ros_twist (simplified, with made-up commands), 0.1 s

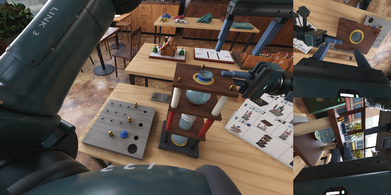R 501 -43 1137, -21 98 1, 0 -1 100, 12. L 488 -35 1233, 0 0 -100, -20 98 0, 80. Base. Head 27 45. Camera 102 37 1359, 63 32 -70, 45 -89 0

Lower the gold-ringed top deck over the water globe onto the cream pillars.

right_twist: {linear: {x: 0.000, y: 0.003, z: -0.010}, angular: {x: 0.00, y: 0.00, z: 0.00}}
right_gripper: {position: 0.007}
left_twist: {linear: {x: 0.000, y: 0.000, z: 0.000}, angular: {x: 0.00, y: 0.00, z: 0.00}}
left_gripper: {position: 0.080}
cmd_vel: {linear: {x: 0.000, y: 0.000}, angular: {z: 0.00}}
head: {pan: 0.00, tilt: 0.00}
